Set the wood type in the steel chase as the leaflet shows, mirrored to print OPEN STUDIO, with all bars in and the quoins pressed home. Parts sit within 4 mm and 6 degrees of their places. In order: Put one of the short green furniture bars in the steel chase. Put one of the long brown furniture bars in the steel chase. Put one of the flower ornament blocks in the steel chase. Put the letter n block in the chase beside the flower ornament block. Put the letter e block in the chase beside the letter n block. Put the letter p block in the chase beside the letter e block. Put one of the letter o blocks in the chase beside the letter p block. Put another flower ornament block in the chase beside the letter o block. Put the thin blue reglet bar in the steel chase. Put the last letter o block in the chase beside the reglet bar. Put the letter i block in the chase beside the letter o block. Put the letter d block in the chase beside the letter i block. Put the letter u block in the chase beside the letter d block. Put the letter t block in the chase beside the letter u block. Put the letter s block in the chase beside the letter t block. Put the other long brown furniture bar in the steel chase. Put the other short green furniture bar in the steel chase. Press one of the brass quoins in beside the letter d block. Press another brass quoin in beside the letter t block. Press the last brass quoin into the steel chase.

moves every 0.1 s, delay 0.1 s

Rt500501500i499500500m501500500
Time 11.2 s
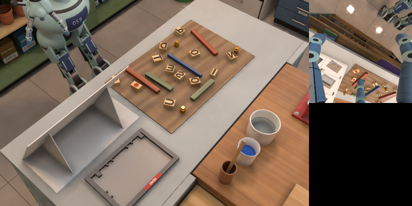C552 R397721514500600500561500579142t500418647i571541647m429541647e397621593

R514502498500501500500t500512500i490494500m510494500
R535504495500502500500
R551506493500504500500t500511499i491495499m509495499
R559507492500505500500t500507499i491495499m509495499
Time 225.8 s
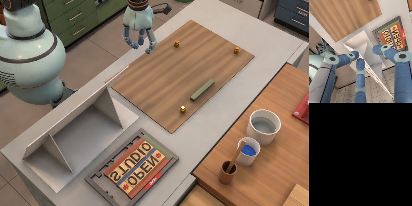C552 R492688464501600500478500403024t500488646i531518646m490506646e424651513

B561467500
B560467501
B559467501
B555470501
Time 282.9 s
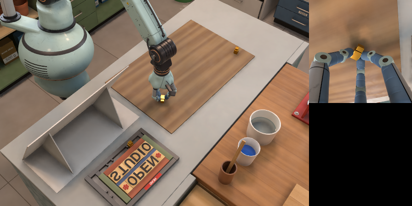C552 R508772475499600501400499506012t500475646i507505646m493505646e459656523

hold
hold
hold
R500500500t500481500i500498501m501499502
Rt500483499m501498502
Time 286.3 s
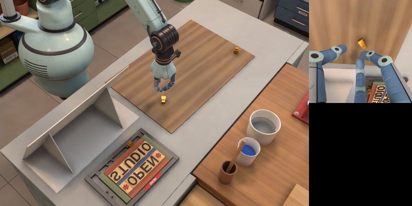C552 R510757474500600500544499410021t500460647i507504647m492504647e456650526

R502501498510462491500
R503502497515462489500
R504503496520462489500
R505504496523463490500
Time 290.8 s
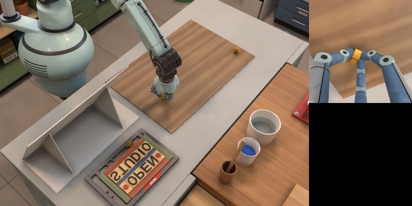C552 R514769475502598519600500494012t500476646i508505646m493505646e460666515

R501498506478500502500
R501498507478500502500
R501499507479500502500
R501500506479500502500
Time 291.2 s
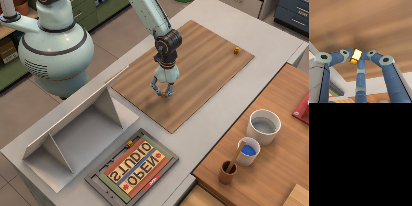C552 R514768477500599486600500494012t500476646i508505646m493505646e461655528

R501501506478500502500
R501502507478500502500
R500505507479500502500
R500508506478500502500
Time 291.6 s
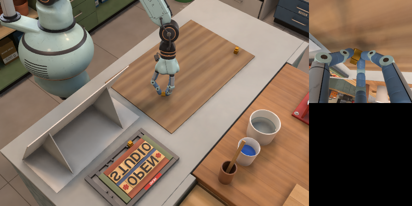C552 R514769479498590456600500494012t500476646i508505646m493505646e464651539

R501511506478500502500
R501510505479500502500
R501506502486500501500
hold
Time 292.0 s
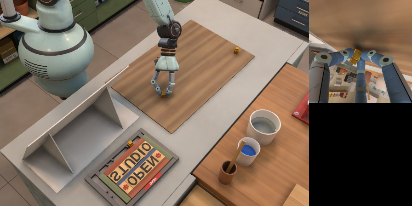C552 R514772481496572431600500495012t500476646i508505646m493505646e471657548

R500500499
hold
Rt500488500i498499501m499498500
Rt500482499i498498501m499497500
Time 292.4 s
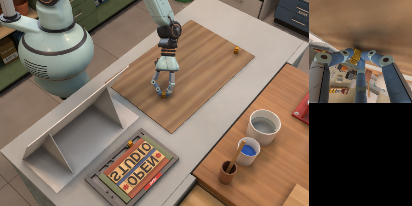C552 R514772480496571430600500495012t500476646i508505646m493505646e472658549

Ri497498501m499497500
Rt500483499i498499500m500499500
Rt500495500i500500499m501501500
Rt500500501
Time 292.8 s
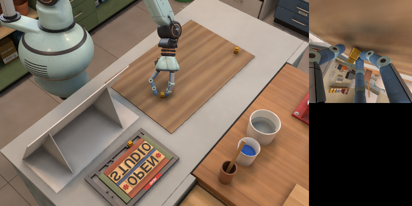C552 R514772480496571430600500494024t500455645i506503647m492503647e472658549

Rt500504502
Rt500503501
hold
Rt500501500
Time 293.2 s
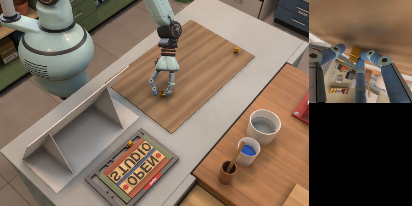C552 R514772480496571430600500494023t500458647i507504647m492504647e472658549

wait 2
R503500500
R506499500499501500500
R505497500
R502493500
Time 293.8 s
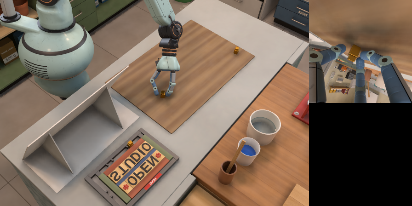C552 R516772480496571429600500494023t500459647i507504647m492504647e472659549

R500484500
R500476499501501500500
R498478499504510499500
R497486499509520498500
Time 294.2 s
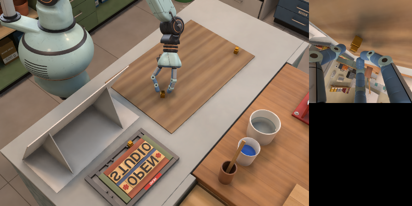C552 R516766480495571430600500493023t500459647i507504647m492504647e470655550

R498492499513527497500
R500496498515531495500
R500498498515533492500
R499498498514534490500
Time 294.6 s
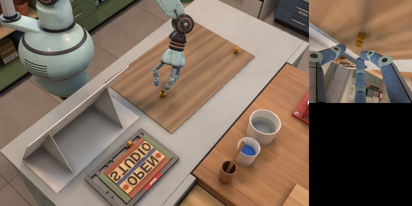C552 R515761481476583449590500457023t500459647i507504647m492504647e469656544

R499498498513534489500
R498498497511534488500
R498498497510534486500
R497498498508534484500
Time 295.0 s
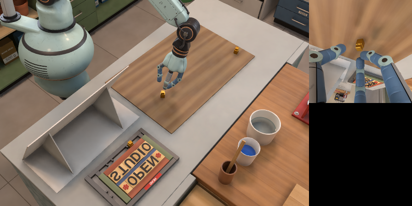C552 R514761481472594480558499418023t500459647i507504647m492504647e468659534

R497498499506534483500
R496497500504532484500
R494493501502526487500
R493489501500518491500
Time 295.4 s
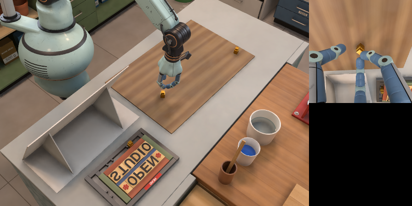C552 R514760481491600499510500401023t500459647i507504647m492504647e461654529

R495492501500509496500
R498497500500503499500
hold
hold
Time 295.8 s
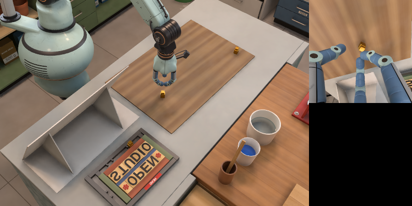C552 R512757481500600500493500400023t500459647i507504647m492504647e457649530

Rt500510500i508505500m492505500
Rt500513503
Rt500513503i509506500m491505500
Rt500515501i506504500m494504500
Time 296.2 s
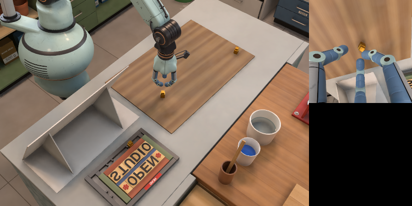C552 R512757481500600500493500400025t500466647i512506646m488507647e457649530

Rt500518497
Rt500514497
Rt500508498
hold
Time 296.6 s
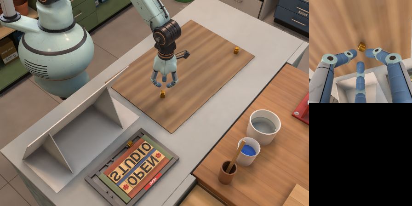C552 R512757481499600500493500400021t500485647i518510646m482510647e457649530

hold
R498513501500497499500
R496526501500495499500
R497527500
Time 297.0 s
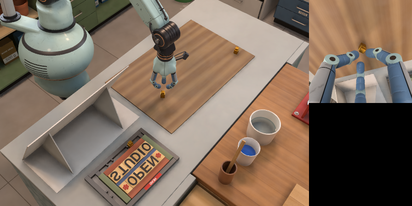C552 R511761482500600500496500400020t500488646i518510646m482510647e457649529

R499521500
R499512500
hold
hold
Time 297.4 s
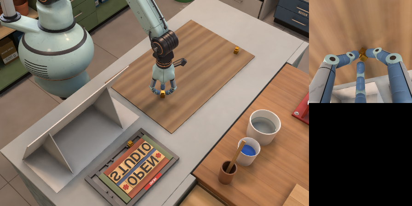C552 R511768481500600500498500400020t500488646i518510646m482510647e460653527

R500500500
Rt500506499i492496500m508495500
hold
Rm507496500
Ri495497499m505497499
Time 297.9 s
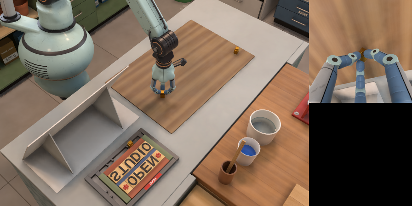C552 R511768481500600500498500400010t500493646i514508647m486507647e460653527

Rt500502500i492495498m508496498
Rt500503499i489494497m511495496
Rt500505498i487493495m513495495
Rt500506497i484493493m514495493
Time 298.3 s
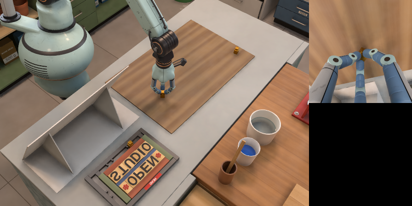C552 R511768481500600500498500400008t500492647i513506649m488506648e460653527

Rt500507496i483494491m515495492
hold
hold
R505483500
R513468500500501500500
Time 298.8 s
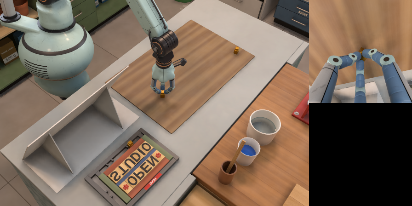C552 R511768481500600500498500400007t500493646i513506648m488506648e460653527

R529469501499505500500
R543481501498508500500
R550492501498509501500
R551497501498510501500
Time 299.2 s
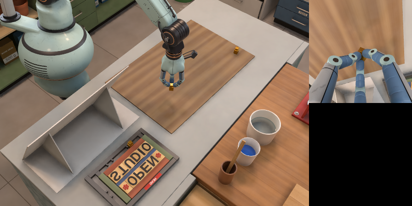C552 R522757482500600499491499400007t500493646i513506648m488506648e462654530

R543500502498508500500
R532501501498505499500
R518500500499503499500
R506500500
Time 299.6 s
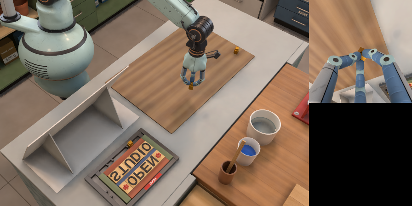C552 R541756483499600496480496402007t500493646i513506648m488506648e471669529

hold
hold
B499500499
B497500492
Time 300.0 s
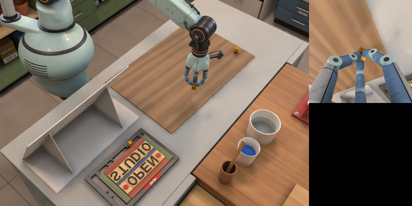C552 R542756483499600496479496402007t500493646i513506648m488506648e472670529

B493500480
B489500465
B484500452
B480500441
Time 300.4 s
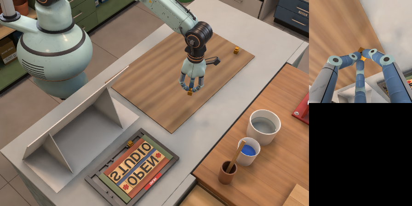C552 R536756472499600496473496404007t500493646i513506648m488506648e468670522

B478501434
B477501429
B476501427
B477501430
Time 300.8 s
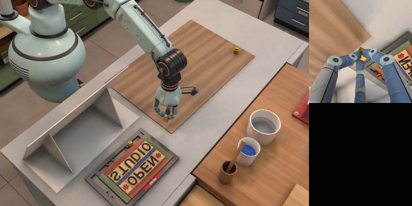C552 R510756438498600496455496411007t500493646i513506648m488506648e453670501

B479501434
B482501443
B485500454
B489500466
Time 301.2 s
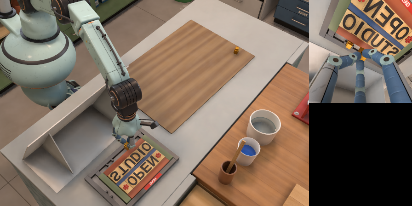C552 R476756410498600497438496422007t500493646i513506648m488506648e433670483

B494500481
hold
hold
hold
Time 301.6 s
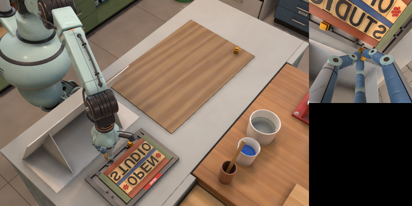C552 R464756402497600497433496426007t500493646i513506648m488506648e426670477

hold
hold
R499512501499503501500
R499522502498505501500
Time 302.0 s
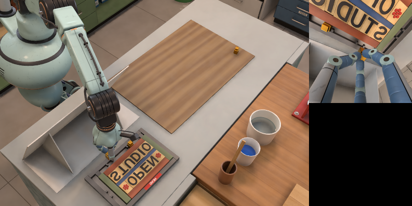C552 R464756402497600497433496426007t500493646i513506648m488506648e426670478

R500517501
R500506500
hold
hold
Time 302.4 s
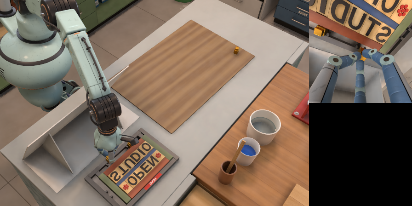C552 R464763403496600495430494429007t500493646i513506648m488506648e427672478

hold
hold
R500499501
hold
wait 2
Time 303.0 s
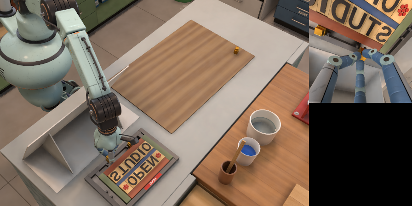C552 R464763403496600495430494429007t500493646i513506648m488506648e427671478

R501505499502499502500
R502510498503498504500
R503509497502498503500
R503504497
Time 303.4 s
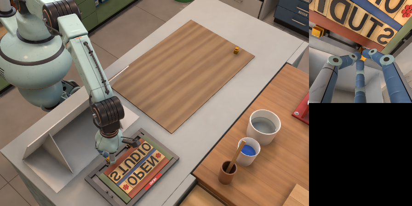C552 R465765403493600498431493428007t500493646i513506648m488506648e428676476

R502501499
hold
R501503500
R500506500
